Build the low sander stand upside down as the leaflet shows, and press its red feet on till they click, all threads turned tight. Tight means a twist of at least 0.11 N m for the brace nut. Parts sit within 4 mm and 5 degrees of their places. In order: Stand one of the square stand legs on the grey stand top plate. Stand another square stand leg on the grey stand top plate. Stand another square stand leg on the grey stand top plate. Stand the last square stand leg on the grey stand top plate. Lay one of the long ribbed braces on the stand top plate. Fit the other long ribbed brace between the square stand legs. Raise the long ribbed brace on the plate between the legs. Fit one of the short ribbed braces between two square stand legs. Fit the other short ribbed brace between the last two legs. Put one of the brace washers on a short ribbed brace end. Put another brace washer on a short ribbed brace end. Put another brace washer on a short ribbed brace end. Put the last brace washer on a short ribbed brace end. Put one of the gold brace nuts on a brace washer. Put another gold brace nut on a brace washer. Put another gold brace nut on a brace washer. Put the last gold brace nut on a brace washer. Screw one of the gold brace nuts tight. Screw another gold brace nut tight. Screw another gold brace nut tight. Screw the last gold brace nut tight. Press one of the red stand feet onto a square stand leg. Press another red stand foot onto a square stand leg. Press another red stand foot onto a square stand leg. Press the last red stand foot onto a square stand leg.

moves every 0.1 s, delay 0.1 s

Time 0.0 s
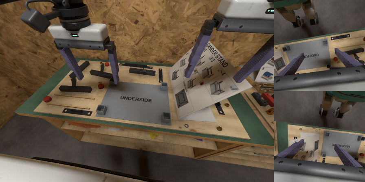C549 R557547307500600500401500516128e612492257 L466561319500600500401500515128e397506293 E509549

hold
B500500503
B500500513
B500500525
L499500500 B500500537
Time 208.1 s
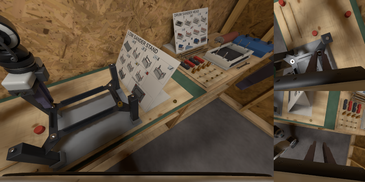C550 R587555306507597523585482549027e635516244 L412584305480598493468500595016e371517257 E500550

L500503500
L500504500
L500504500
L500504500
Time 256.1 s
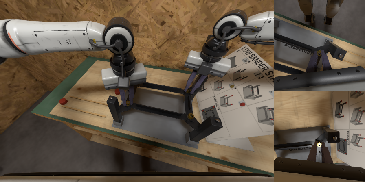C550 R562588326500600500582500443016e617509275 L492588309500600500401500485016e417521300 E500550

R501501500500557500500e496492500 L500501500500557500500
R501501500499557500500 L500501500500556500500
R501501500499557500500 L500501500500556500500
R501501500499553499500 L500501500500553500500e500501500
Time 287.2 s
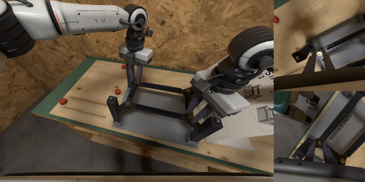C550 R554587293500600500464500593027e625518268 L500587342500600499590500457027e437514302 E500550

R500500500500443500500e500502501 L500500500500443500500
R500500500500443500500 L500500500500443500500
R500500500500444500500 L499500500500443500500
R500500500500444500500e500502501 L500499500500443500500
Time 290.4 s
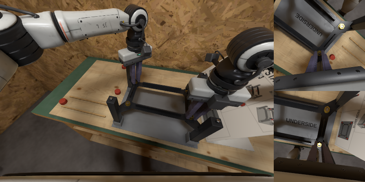C550 R554588293500600500595500470016e624513268 L500588342499600500410499456016e436520303 E500550

R500500500500557500500e500495499 L500501500500557500500
R500500500500557500500 L500501500500557500500
R500500500500556500500 L500501500499557500500
R500500500499552501500e498495498 L500500500499553500500
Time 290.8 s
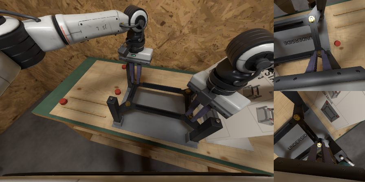C550 R554588293500600500538500407016e624512268 L500588342500600500409500541016e436522303 E500550

R500500500499533501500 L500500500500532499500
L500500500500511499500
R499500500500502500500
R499500500500500500500
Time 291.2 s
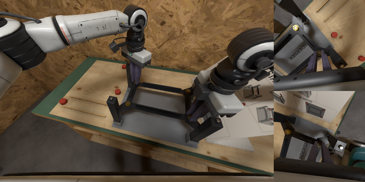C550 R554588293500600499499499400016e624510267 L500588342500600500432500573016e436523303 E500550

hold
hold
hold
R500500500500500500511 L500500500500500500511
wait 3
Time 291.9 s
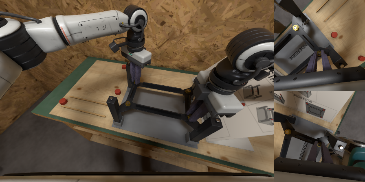C550 R554588293500600499499499400016e623510267 L500588342500600500432500573016e436523303 E500550

hold
hold
R500500500500487500500 L500500500500487500500
R500500499501464500500 L501500500500463500500
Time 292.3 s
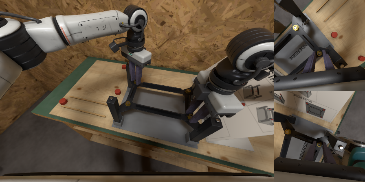C550 R554588293500600499499499400027e623510267 L500588342500600500432500573027e436523303 E500550

R500500499501448500500 L501500500500448500500e501493499
R500499500500444500500 L501500500500444500500
R500499500500444500500e501503500 L500499500500443500500
R500500501500443500500 L500500500500443500500
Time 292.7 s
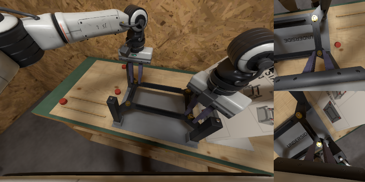C550 R554588293500600500563500422027e624512268 L500588342500600500401500513027e436520303 E500550

R500500500500443500500 L500500500500444500500
R500500500500443500500e501503500 L500500500500444500500
R500500500500443500500 L500499500500443500500
R500500500500443500500 L500499500500443500500
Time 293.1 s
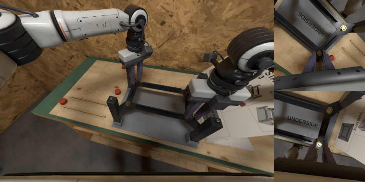C550 R554588293500600500600500498027e624514268 L500588342500600500426500432027e436519303 E500550

R500500500500444500500 L500500500500443500500
R500500500500444500500e501502500 L500501499500443500500
R500500500500443500500 L500500500500444500500
R500500500500443500500 L500500500500444500500
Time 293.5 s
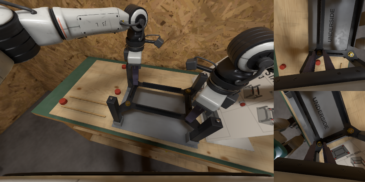C550 R554588293500600500566500575027e624516268 L500588341500600500505500400027e436517302 E500550

R500500500500443500500e501503500 L500500500500443500500e501491498
R500500500500443500500 L500500500500443500500
R500500500500443500500 L500499500500443500500
R500500500500444500500e501502500 L500500500500443500500
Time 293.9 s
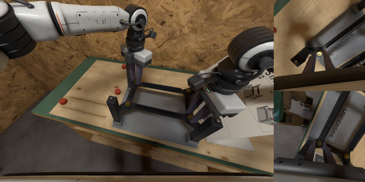C550 R554587293500600500495500600027e625517269 L500588341500600500572500431027e437514302 E500550

R500500500500444500500 L500500500500443500500
R500500500500443500500 L500500500500444500500
R500500500500443500500e501503500 L500500500500444500500
R500500501500443500500 L500500500500443500500
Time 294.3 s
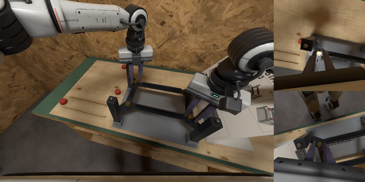C550 R554588293500600500414500551027e625519269 L500588342500600500598500522027e437511301 E500550

R500500500500443500500 L500500500500443500500
R500500500501443500500e500502500 L500500500500443500500
R500500500501457500485 L500500500500456500485
R500500500500480499500 L500499500500480500500
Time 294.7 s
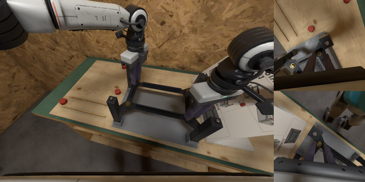C550 R554588293499600500406499467027e625521269 L500588341500600500546500589027e438508300 E500550

hold
R500500500500500500500
L500501500500500500500
hold
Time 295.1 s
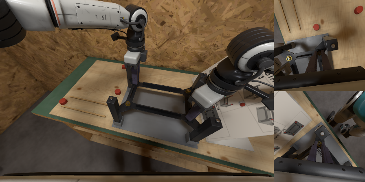C550 R554588293500600500413500451016e625521269 L500588341500600500529500596017e439507300 E500550

R500500500500513500494 L500501500500513500494
R500501500500536500500 L500501500500536500500
R500501500500552501500e500496498 L500501500500552500500
R500501500500556501500 L500501500500557500500
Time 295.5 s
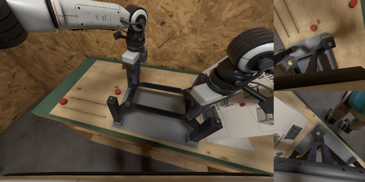C550 R554588293500600501403500475016e625521269 L500588342500600500552500585016e438509300 E500550

R500501500499557501500 L500501500500557500500
R500501500499557501500e501497498 L500501500500556500500
R500501500500557501500 L500501501500557500500
R500501500500557500500 L500501501500557499500e498506502
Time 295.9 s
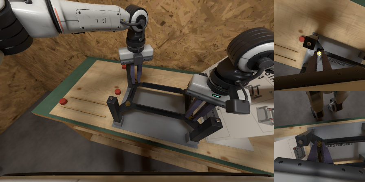C550 R554588293500600500413500549016e625519269 L500588341499600500597500525016e437512301 E500550

R500501500500557500500 L500501500499556499500
R500501500500557501500e500496498 L501501500500557500500
R500501499500556501500 L501501500500557500500
R500501499500556501500 L500501500500557500500
